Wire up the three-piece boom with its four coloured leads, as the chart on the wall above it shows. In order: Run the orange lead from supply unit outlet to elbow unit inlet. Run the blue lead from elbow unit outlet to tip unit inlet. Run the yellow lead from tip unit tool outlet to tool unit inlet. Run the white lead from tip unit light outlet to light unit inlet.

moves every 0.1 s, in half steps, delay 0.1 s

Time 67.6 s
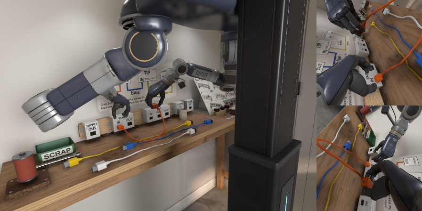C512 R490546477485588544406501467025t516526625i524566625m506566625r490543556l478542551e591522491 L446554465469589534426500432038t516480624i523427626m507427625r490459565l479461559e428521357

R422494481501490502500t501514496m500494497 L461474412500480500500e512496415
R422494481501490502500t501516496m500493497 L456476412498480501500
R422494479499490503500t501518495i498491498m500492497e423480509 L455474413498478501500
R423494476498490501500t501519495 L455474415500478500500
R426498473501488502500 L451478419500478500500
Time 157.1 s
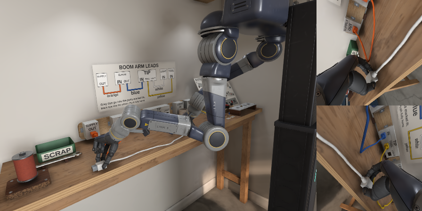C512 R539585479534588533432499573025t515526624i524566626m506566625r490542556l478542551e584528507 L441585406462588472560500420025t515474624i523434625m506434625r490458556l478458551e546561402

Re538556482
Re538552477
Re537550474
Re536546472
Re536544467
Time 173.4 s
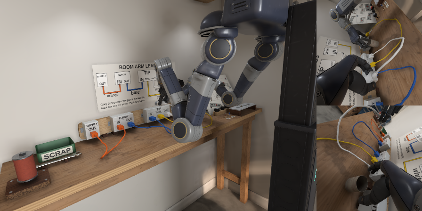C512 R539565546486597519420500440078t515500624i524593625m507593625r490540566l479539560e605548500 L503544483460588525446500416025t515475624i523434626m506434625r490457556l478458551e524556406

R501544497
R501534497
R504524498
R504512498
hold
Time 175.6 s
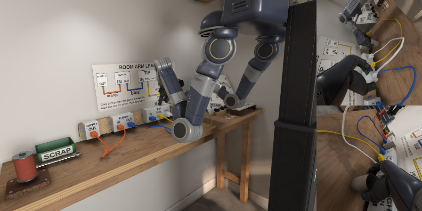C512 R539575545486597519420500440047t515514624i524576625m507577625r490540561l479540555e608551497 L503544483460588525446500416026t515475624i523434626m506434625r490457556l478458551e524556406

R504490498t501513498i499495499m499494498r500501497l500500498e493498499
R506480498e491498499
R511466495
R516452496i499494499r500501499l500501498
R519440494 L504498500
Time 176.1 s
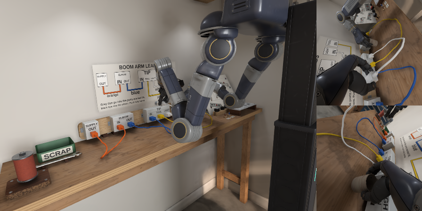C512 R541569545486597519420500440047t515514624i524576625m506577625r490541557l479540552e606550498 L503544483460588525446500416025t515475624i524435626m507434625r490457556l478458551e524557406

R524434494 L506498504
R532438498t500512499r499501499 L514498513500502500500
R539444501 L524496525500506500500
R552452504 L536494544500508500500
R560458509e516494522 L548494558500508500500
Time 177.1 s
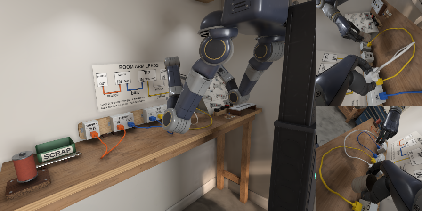C512 R566544548486597520420500440047t515514624i523576625m506576625r490542556l478541551e621547512 L521543505464589529436499423025t515475624i523435625m507434625r490457556l478458551e515550420

R569488510e576490520 L557512569502512499500i499509498m499508497
R570494512e570490512 L557516569502512499500
R570496512e568488506 L558520571502512499500t502483496
R567496511e566488502 L558522571502512499500
R567498511e563486500 L555522568502512499500
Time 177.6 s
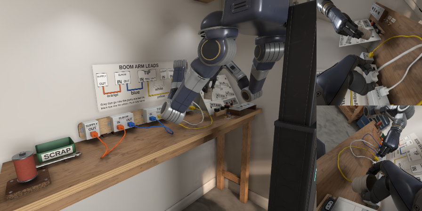C512 R586542551485597519420500440047t515514624i523576625m506576625r490542556l478541551e643544517 L537547526468589533428499431025t515475624i524435626m506434625r490457556l478458551e514544435

R560498509e556486498 L550518561502510499500
R551496507e545486498 L541514552502508499500
R535498505e532490498 L528512536502506499500
R520498502e520494500 L515508520502504499500
R510498498 L505502507
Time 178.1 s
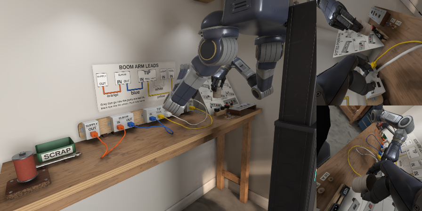C512 R602541555485597519420500440047t515514624i523576625m506576625r490542556l478541551e658541516 L551552543471589536422499437025t515475624i524435626m506434625r490457556l478458551e517539447

Rt499513498m501494499r500501499 L500498500502502499500t502488497i499506498m500505498
R498498496
L500500496502500499500
L500500496
hold
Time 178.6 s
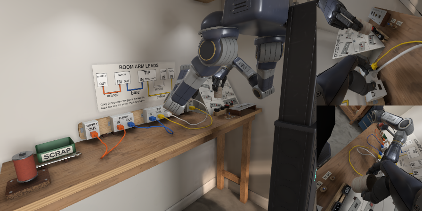C512 R602541555486597519420500440047t514514624i524576625m507577625r490543556l478541551e658541516 L551552544471588537421500438026t515475624i523435625m506434625r490457556l478458551e517539447

hold
R498498496t502512499 L498496496
L496496495
hold
R498498496
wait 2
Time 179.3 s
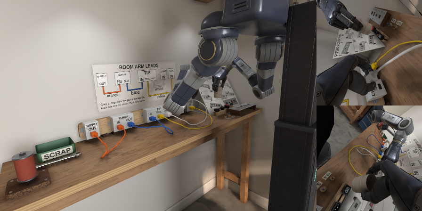C512 R602541554486597519420500440047t515514624i524576625m507577625r490543556l478541551e658541516 L551552544471588537421500438026t515475624i523435625m506434625r490457556l478458551e517539447

L496514500
L492532506
L489550511
L487564514
L485568515499500498500
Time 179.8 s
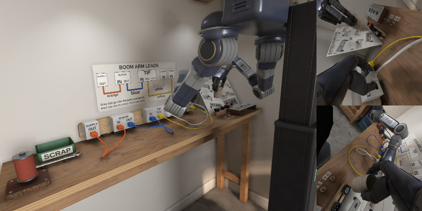C512 R602541554486597519420500440047t515514624i524576625m507577625r490543556l478541551e658541516 L548563547471589537421500438026t515475624i523435625m506434625r490457556l478458551e519542445

L485564515t501487497i500507498
L484548513t501485497i499508498m500507498
L486528513t502483496i499509498
L491514510t502485497i499508498
L494504507t502488497i499506498m500506498
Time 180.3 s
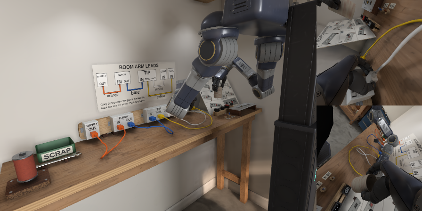C512 R602541554486597519420500440047t515514624i524576625m507577625r490543556l478541551e658541516 L545575551472589536421500438025t515474624i524435626m506434625r490457556l478458551e520543444

L496500502
hold
hold
hold
L498498501509496505500
L497498503516494506500
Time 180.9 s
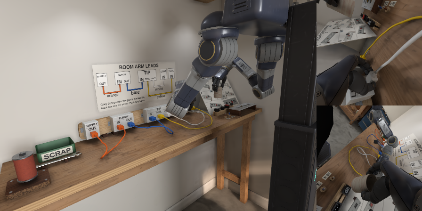C512 R602541554486597519420500440047t515514624i524576625m507577625r490543556l478541551e658541516 L544575552471588537422501438026t515475624i524435625m507434625r490457556l478458551e520543444

L496498502510496504500
L496500502
L495500504503500501500
L495498504503502501500
L493498503
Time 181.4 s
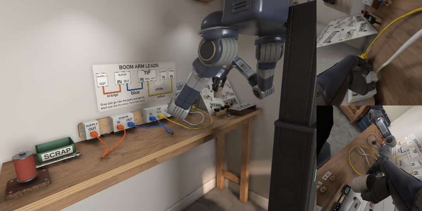C512 R602541554486597519420500440047t515514624i524576625m507577625r490543556l478541551e658541516 L543575554468585542423503436026t515475624i524435625m507434625r490457556l478458551e521544443

L493498503500502500500
L494498502
Lt502486496i499507498m499507497
Lt501484496i499508498
Lt501483496i499509498m499508497
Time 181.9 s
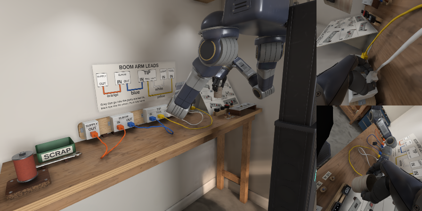C512 R602541554486597519420500440047t515514624i524576625m507577625r490543556l478541551e658541516 L542575555468585542422502437025t516474624i524434625m507434625r490457556l478458551e520543444

Lt502478494i499511497m499510496l500501500
Lt503466487i498518494m499516493r500500501l501501501
Lt504458481i497522492m499520490
L492498501503502501500m499521490r500501500
L487496505503506501500t504458480i496523491r500500499l500500499
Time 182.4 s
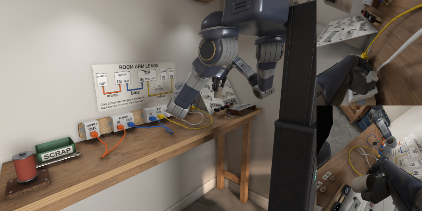C512 R602541554486597519420500440047t515514624i524576625m507577625r490543556l478541551e658541516 L542575555469585543422502438024t516473624i525435625m506435625r490457557l478459552e520543444

L482496510503506501500
L479496511503506501500m499521490
L477498512503506501500
L474498515503506501500
L470498517503508503500
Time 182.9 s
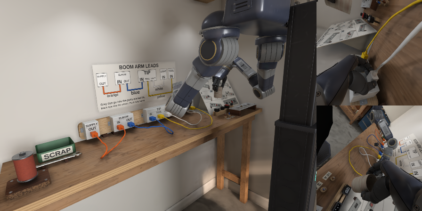C512 R603541554485597519420500440047t515514624i524576625m507577625r490543556l478541551e658541516 L540575556472585545417503444023t519473624i526434625m508434625r490457556l478459551e519541446

L467498518503508503500
L467498518503500503500
Rt502513498i500494499m499493498 L469500515503494503500
L468500511503498503500
L470502511503504503500
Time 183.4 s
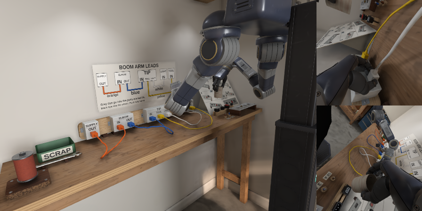C512 R603541554485597519420500440047t515514624i524575625m506576625r490543556l478541551e658541516 L539574558473584547415502447022t522471623i527432626m507435624r490457556l478459551e518539447

L472500512503498501500
L475500513503488501500
L482500510501486502500e497494503
L490502507501488502500
Rt500512499m500494499 L496502502500488500500
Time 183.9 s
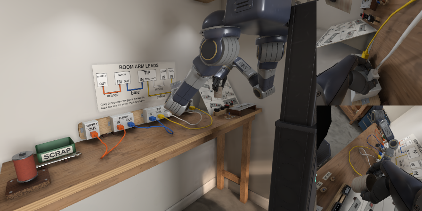C512 R602541554485597519420500440047t516514624i524575625m506576625r490543556l478541551e658541516 L539574558472584546417502444022t522471623i527432626m507434624r490457556l478459551e518539447

L501502497500488500500
L502502499500490500500t501460480i494525491m498520491
hold
hold
hold
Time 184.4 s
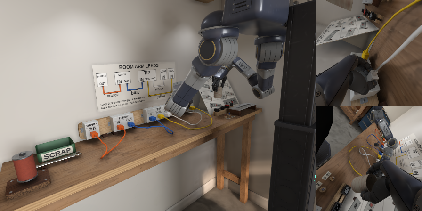C512 R602541554486597519420500440047t516514624i524575625m506576625r490543556l478541551e658541516 L539575557469584544421503439023t519472624i524433626m505435624r490457556l478459551e519541446

L502500499498494501500
L506500500498490501500
L504500500
Rt499513499 L500500500t504467487i497517494m500515494
L500500500500500500500t501488497i499506499m500505499
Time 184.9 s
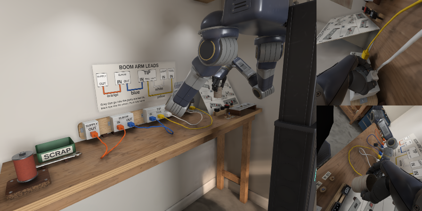C512 R602541554486597519420500440047t516514624i524575625m506576625r490543556l478541551e658541516 L540575557468585542423502436023t518472624i524434626m505435624r490457556l478459551e519541446

R501498497 Lt500501500i500499500m500499500
Lt500501500i500497500m500497500
Lt500502499i500496500m500496500
Lt500502499i500495500m500495500
Lt499505500i500495500m501493501r500502504l500500503
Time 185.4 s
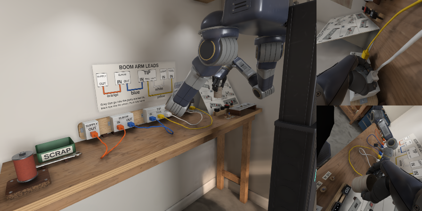C512 R602541555486597519420500440047t514514625i524575625m506576625r490543556l478541551e658541516 L540575558468585542423502436031t518477624i524430626m505431624r490457556l478459551e519541447

Lt498505501m501496501r500501503l500501503
Lt498503501r500502507l501502506
Lt498500500l501501503
L498500496t499498500r500500504
Li500501500r500500502l500500502
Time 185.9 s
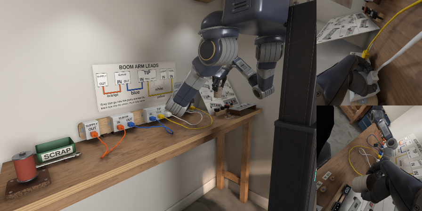C512 R602541554486597519420500440047t514514625i524575625m506576625r490543556l478541551e658541516 L540575558468585542423502436038t515480625i524427626m506427625r490459563l479460556e520541447

Lr500500502
L500496496
L502490495r500500502l500500502
L503484492
L507470486
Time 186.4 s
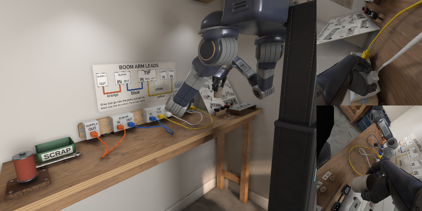C512 R602541554486597519420500440047t514514625i524575625m506576625r490543556l478541551e658541516 L540573557467585542423502436037t515479625i524428626m506427625r490459566l478461559e519541446

L514456477l501500501
R496498495 L518444466
R491500495t502513498i499494499m501494498e510494502 L519438457499498498500t500503500i500496500m501496500
R480502493e515490505 L512440445499496498500t500511500i500488500m501488500
R467504490e511490506 L501444435497492499500
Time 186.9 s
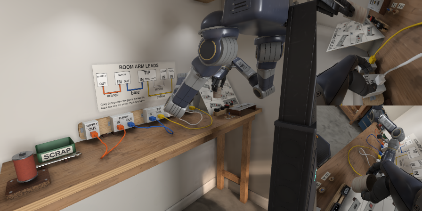C512 R601542554486597519420500440047t515514624i524575625m506576625r490543556l478541551e659540516 L544560549468585542424503436040t515480625i524426626m506425625r490459566l479461560e518542444

R453508485e509486511 L482452427496488500500
R439510484e509482516 L469460422496486500500
R432512483e499482518 L461464417495486498500
R429514482e483492516 L456466417495484498500
R427514481e469500515 L456466417495484498500
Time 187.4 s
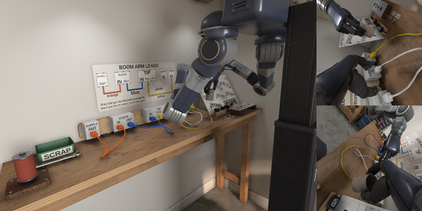C512 R583545550486597519420500440047t516514624i524575625m507576625r490543556l478541551e659536520 L536547526464587535433502426060t515490625i524416626m507415625r490459566l479461560e516547432

R427512481e463502516 L458466416495484498500
R425512482501500502500e459498517 L456468417496484500500
R422510481 L455468415496484500500
R418508480 L455470415497484499500
R412506481e438496518 L453474415497482499500
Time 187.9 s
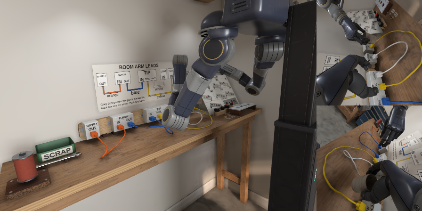C512 R561549546486597519420500440047t516514624i524575625m507576625r490543556l478541551e647535526 L524538503460588527445501417060t515490625i524416626m507415625r490459566l479461560e515550421

R407504481 L452476416497482499500
R407504481 L452478418497482499500e494504466
R416502481 L458482427498484501500e494502470
R430502484 L465484437498486501500e496502476
R451500488 L476488454498490501500
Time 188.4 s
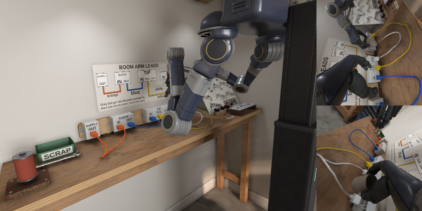C512 R539550542486597519420500440047t516514624i524575625m507576625r490543556l478541551e633532530 L512533483457588521457500410060t515490625i524416626m507415625r490459566l479461560e515552414

R471500493t500512499m500494499 L486492471500494500500
R488500497 L495496487
hold
R502498499 L502498499
hold
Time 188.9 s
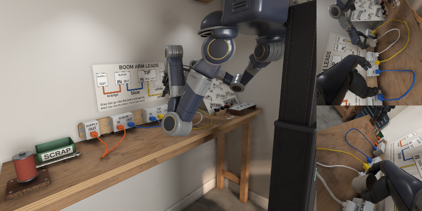C512 R533550541485597519420500440047t515514624i524575625m507576625r490543556l478541551e627530530 L509532478457588519461500408060t515490625i524416626m507415625r490459566l479461560e515552411

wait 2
R504500498
L504500498
hold
R502498499
hold
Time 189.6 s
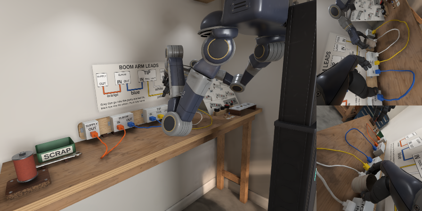C512 R533551541485597519420500440047t515514624i524575625m507576625r490543556l478541551e627530530 L510532478457588519461500408060t515490625i524416626m507415625r490459566l479461560e515552411

hold
R503510497
R503524497
R502538499
R502548499
R502554499
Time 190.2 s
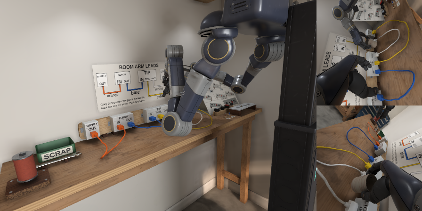C512 R533556541485597519420500440047t515514624i524575625m507576625r490543556l478541551e628533529 L510532478457588519461500408060t515490625i524416626m507415625r490459566l479461560e515552411

R502554499
R501552497
R501548497
R501538497
R502526499
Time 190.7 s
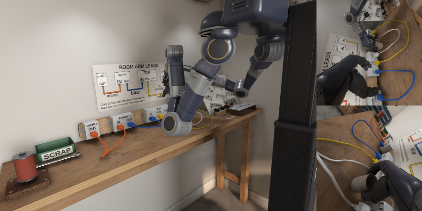C512 R533571541485597519420500440047t515514624i524575625m507576625r490543556l478541551e629539523 L510532478457588519461500408060t515490625i524416626m507415625r490459566l479461560e515552411

R502514499e503500501
R501508497t500510499i499496500m500495499
Rt500503500i500499500m500498500
R502500499t500499500i500501500m500501500
Rt500498500i500502500m500502500
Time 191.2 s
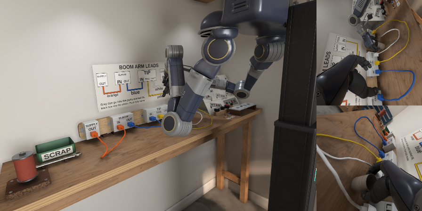C512 R533575541485597519420500440047t515514624i524576625m507577625r490543556l478541551e630540523 L510532478457588519461500408060t515490625i524416626m507415625r490459566l479461560e515552411

Rt500497500i500503500m500503500
Rt500496500i500504500m500504500
Rt500493500i500509500m500508500r500500503l500499503
Rt500496500r500499503
Rr500498507l501498506
